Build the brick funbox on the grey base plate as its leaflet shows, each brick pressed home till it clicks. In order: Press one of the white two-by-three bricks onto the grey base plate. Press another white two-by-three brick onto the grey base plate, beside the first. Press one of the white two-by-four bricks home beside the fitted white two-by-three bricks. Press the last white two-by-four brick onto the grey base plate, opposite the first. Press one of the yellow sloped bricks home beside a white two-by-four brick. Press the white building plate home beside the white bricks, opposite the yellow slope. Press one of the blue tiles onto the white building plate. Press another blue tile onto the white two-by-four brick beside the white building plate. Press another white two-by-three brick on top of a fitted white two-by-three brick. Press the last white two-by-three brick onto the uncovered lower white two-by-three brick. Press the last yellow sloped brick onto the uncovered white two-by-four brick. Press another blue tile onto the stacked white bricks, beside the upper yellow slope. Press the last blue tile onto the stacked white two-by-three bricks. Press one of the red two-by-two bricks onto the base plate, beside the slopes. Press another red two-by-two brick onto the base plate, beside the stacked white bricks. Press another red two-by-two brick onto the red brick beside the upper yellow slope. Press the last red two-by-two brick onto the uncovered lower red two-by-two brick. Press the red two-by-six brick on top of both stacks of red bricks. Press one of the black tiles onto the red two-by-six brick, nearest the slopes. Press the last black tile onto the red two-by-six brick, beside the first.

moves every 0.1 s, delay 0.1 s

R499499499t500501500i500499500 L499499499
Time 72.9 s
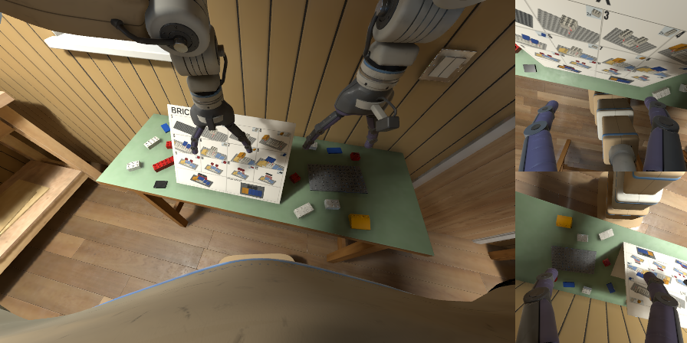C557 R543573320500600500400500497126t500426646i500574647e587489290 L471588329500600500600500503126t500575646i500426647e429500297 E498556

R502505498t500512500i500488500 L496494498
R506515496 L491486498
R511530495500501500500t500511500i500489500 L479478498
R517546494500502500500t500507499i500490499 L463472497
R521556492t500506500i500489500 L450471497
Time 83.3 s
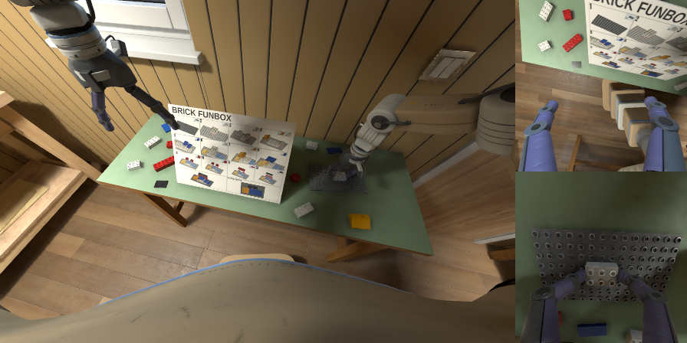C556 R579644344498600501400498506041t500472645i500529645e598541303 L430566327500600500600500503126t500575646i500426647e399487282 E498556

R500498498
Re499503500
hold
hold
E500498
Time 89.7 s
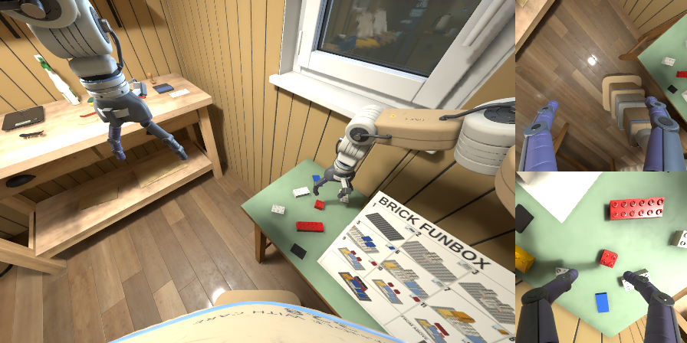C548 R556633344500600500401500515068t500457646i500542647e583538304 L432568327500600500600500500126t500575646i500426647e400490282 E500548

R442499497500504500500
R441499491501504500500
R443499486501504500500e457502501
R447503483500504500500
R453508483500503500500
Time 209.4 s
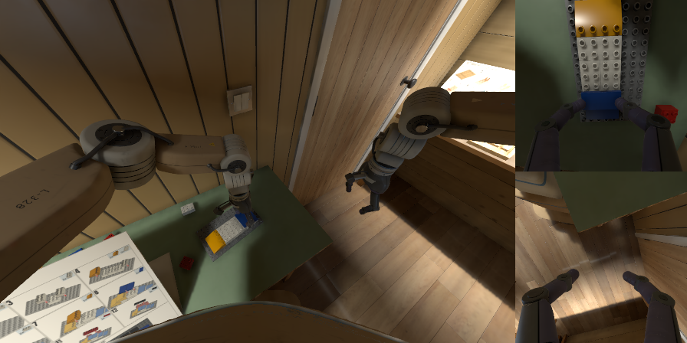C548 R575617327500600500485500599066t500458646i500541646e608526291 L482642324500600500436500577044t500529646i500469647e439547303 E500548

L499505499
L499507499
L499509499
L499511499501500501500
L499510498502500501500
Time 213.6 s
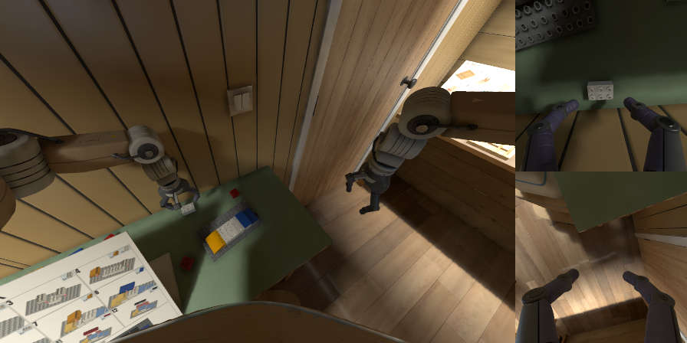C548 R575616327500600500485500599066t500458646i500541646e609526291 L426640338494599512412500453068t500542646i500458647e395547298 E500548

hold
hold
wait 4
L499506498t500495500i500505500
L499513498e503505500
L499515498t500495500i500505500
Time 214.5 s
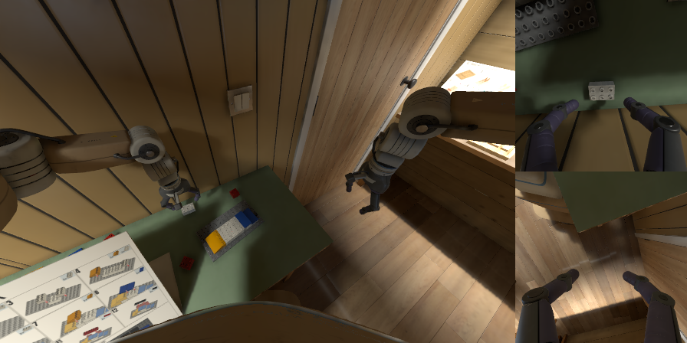C548 R575616327500600500485500599066t500458646i500541646e609526291 L426642338494599512412500453064t500540646i500460647e395548298 E500548

L499514499t500495500i500505500
L499510499501500500500t500495500i500505500
L500506499t500495500i500505500
L500502498t500495500i500505500
Lt500495500i500505500
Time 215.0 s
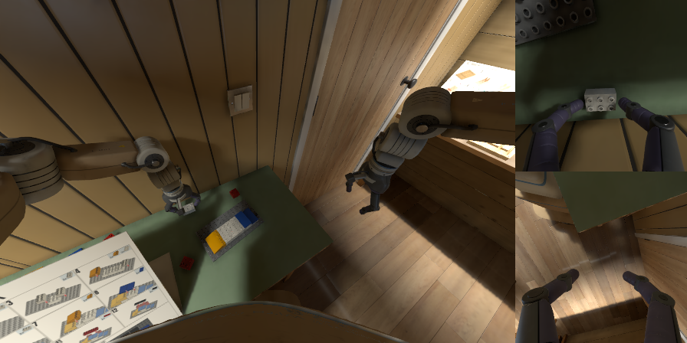C548 R575616327500600500485500599066t500458646i500541646e609526291 L426648338494599512412500453050t500533646i500467647e396551298 E500548

Lt500495500i500505500
Lt500499500i500501500
L500498499t500491498i500514497
L500494499t500481494i500528491
L500489499t500474490i500537484
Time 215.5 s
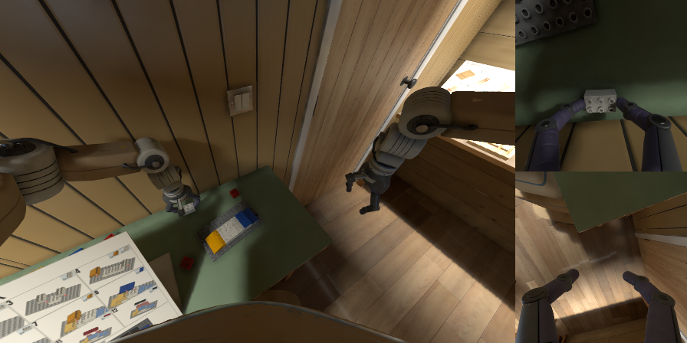C548 R575616327500600500485500599066t500458646i500541646e609526291 L426647338494599513412500453042t500529646i500470646e396551298 E500548

L499483499i500536485
L501479498t500474491i500537485
L511478495500499500500
L524478491500497500500e514488508
L539483484499495500500e528486513
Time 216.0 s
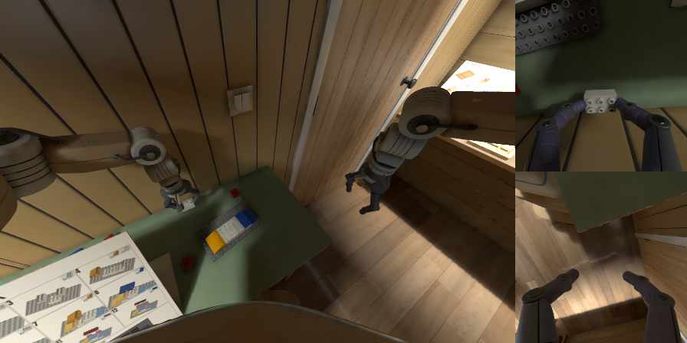C548 R575616327500600500485500599066t500458646i500541646e609526291 L431637336494599513413501451041t500528646i500471646e397545299 E500548

L551489480499494500500e542486516
L556494479500493500500e550490515
L556498478500493500500e552494511
L555500478499493500500e554496507
L551502480500493500500e551498502
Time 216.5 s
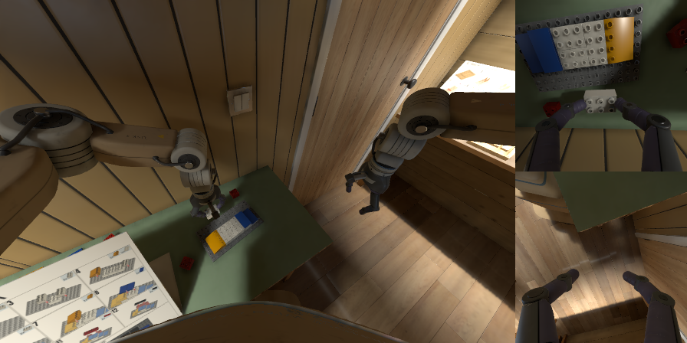C548 R575617327500600500485500599066t500458646i500541646e608526291 L461635325492599511419500441041t500528646i500471646e422540305 E500548

L536504485500494500500e537503499
L523505490e524506498
L510504495500499499500e511505499
L502500498
hold
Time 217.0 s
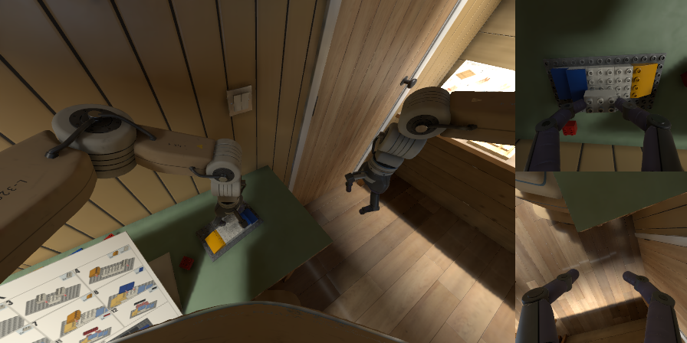C548 R575616327500600500485500599066t500458646i500541646e608526291 L472637321491599511423500436041t500528646i500471646e433541305 E500548

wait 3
L498499499
hold
L498499499
hold
hold
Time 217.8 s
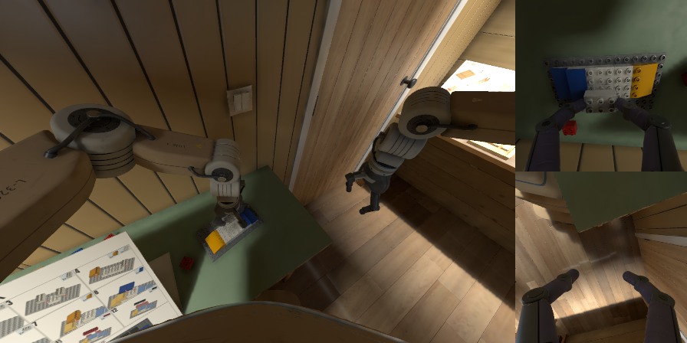C548 R575616327500600500485500599066t500458646i500541646e608526291 L472637321491599511423500437041t500528646i500471646e433541305 E500548

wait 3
L498500498500499500500
L498503498
L499505498
L499505498
L499504498
L499503499
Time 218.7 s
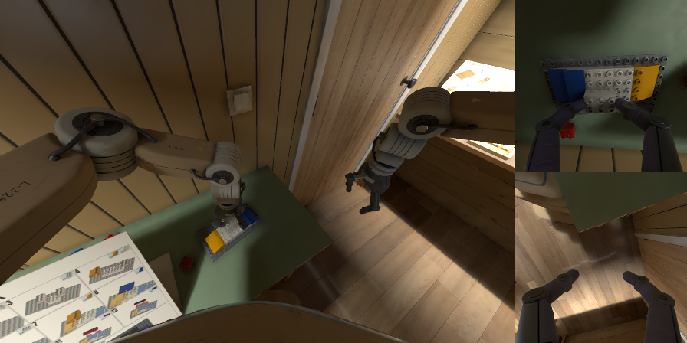C548 R575616327500600500485500599066t500458646i500541646e608526291 L472640321491599511423500436041t500528646i500471646e433543305 E500548

L499501499
hold
hold
L499499499
hold
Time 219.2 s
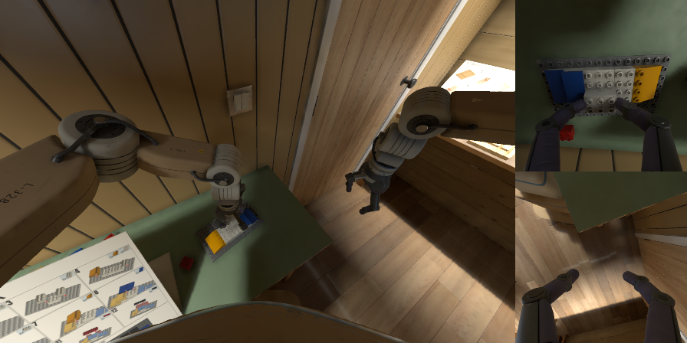C548 R575616327500600500485500599066t500458646i500541646e608526291 L472641321491599511423500436041t500528646i500471646e433544305 E500548

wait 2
L500499499
hold
L500500499
L499502499
L499505499
L499507500
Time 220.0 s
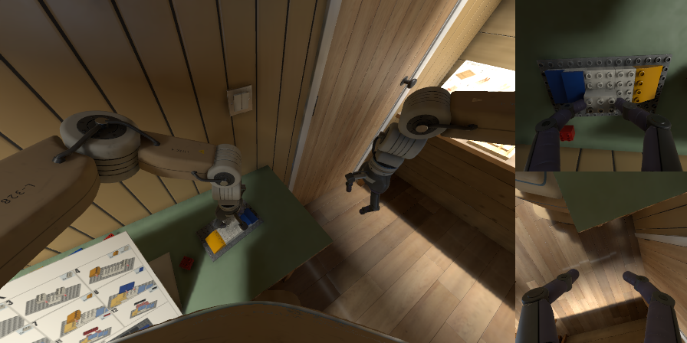C548 R575616327500600500485500599066t500458646i500541646e608526291 L472641321491599511423500436041t500528645i500471646e434544305 E500548

L499509500
L499510500499499501500
L499509500499499502500
L498509499501500499500
L497507499503501496500
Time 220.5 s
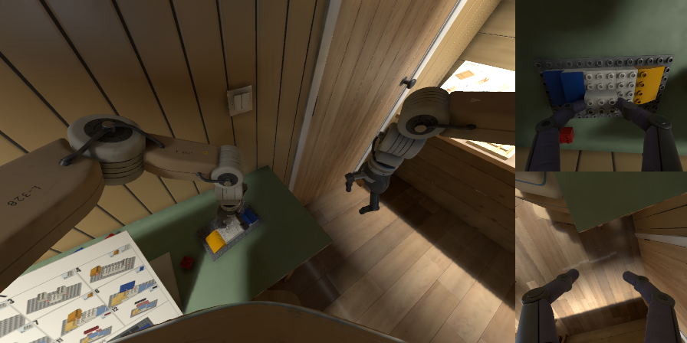C548 R575617328500600500485500599066t500458646i500541646e608526292 L472643322489599510424498435041t500529646i500472645e435546305 E500548

L498503498501500497500
L498498498499500500500
L499497499499500501500
hold
L499498498
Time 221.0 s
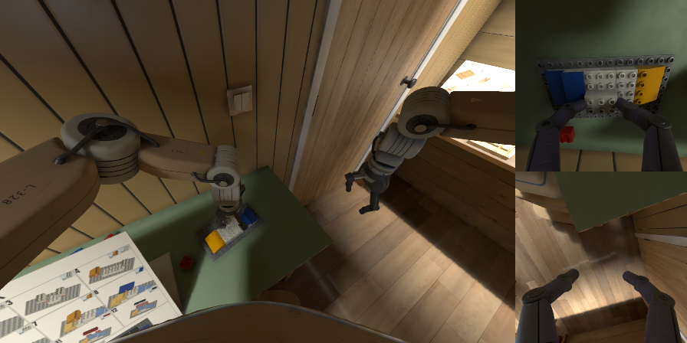C548 R575616327500600500485500599066t500458646i500541646e608526291 L472642321491599511423500436041t500529646i500472646e433545304 E500548

hold
hold
Lt500480494i500528491
L499498499t500493498i500510498
L499497499t500501500i500499500
L499496499t500503500i500497500
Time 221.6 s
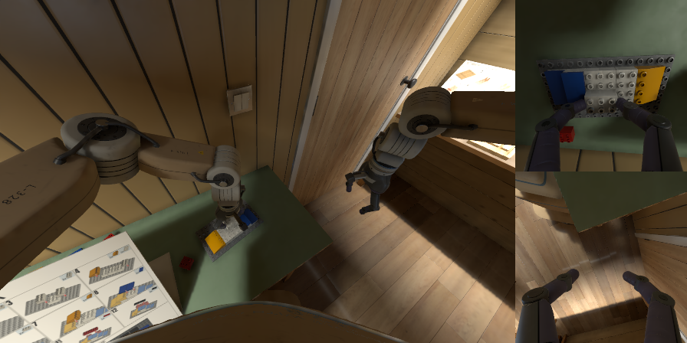C548 R575616327500600500485500599066t500458646i500541646e608526291 L472642321492599511423501436043t500530646i500470646e433545305 E500548

L499493499t500505500i500495500
L499490499t500513500i500488500
L499486499t500511500
L496482498t500507500i500492500
L484485496500499500500e488484502
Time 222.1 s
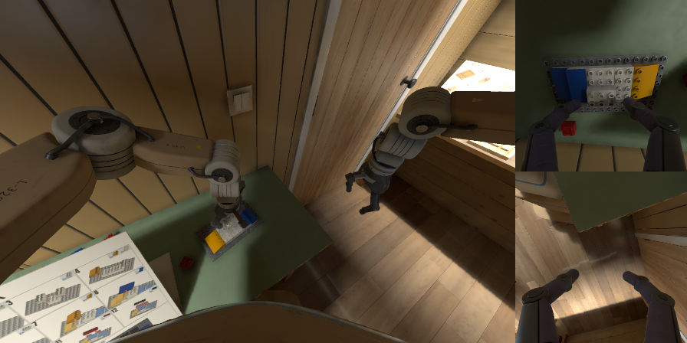C548 R575616327500600500485500599066t500458646i500541646e608526291 L471636321492599511423501436067t500543646i500459646e432541305 E500548

L468490493499498500500e475483502
L453494491499496500500e460488500
L443496489499494499500e448491497
L439497488498492499500
L439498488498491499500
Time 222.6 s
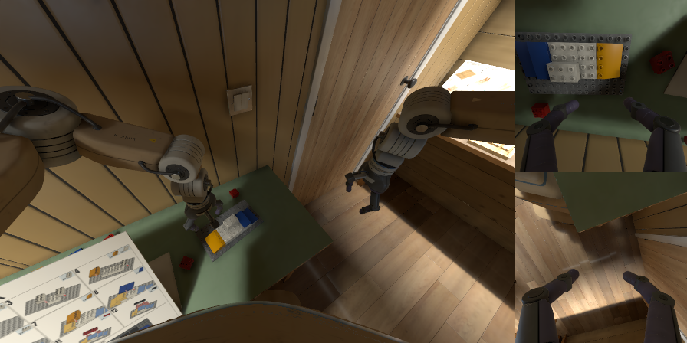C548 R575616327500600500485500599066t500458646i500541646e608526291 L447633316492599509429501429068t500543646i500458646e408534303 E500548

L440499486498490499500
L441499485498490498500
L442499482498489498500
L441499480498488498500
L442499478498488498500
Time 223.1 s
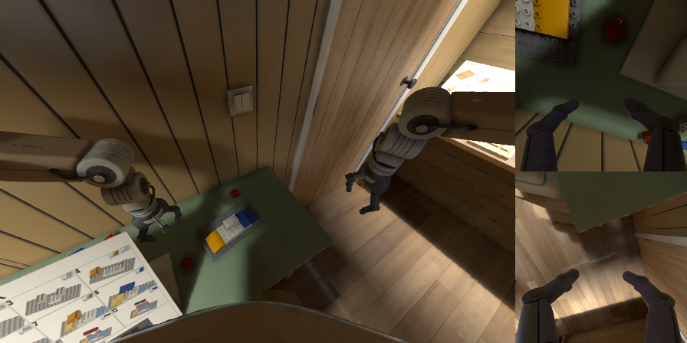C548 R575616327500600500485500599066t500458646i500541646e609526291 L415633308495600505445501416068t500543646i500458646e377535287 E500548

L443499476498488498500
L445499473498488499500
L446499472499489499500
L446500470499490498500
L448501470499491498500
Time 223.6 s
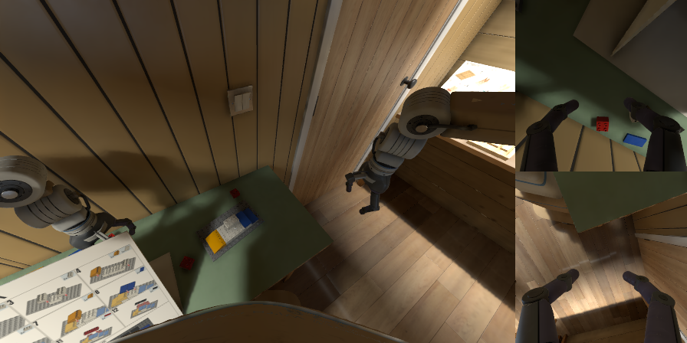C548 R575616327500600500485500599066t500458646i500541646e609526291 L385633294498600501464501407068t500543646i500458646e357537256 E500548

L450504470499492499500
L454508472500493500500
L467511480500495500500
L480512488
L492507495500499501500
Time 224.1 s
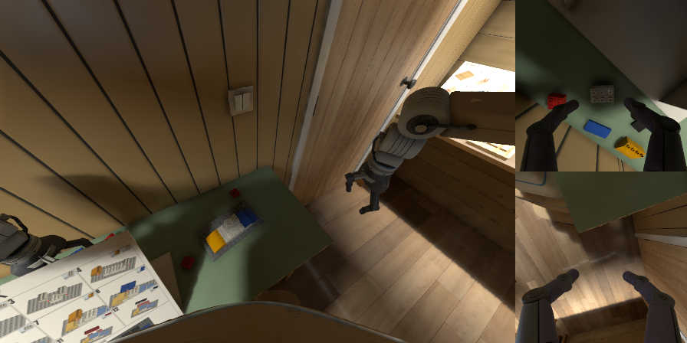C548 R575616328500600500485500599066t500458646i500541646e609526292 L364639282501600500474501403068t500543646i500458646e353540238 E500548

hold
L501499498
hold
hold
hold
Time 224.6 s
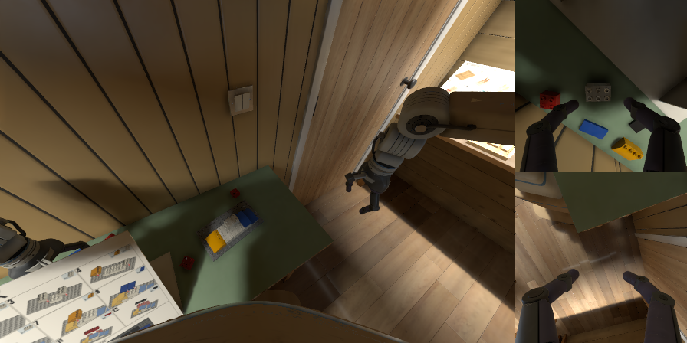C548 R575616327500600500485500599066t500458646i500541646e609526292 L363640281500600500474500403068t500543646i500458646e353540237 E500548

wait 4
L503498500
hold
L502498499
hold
hold
hold
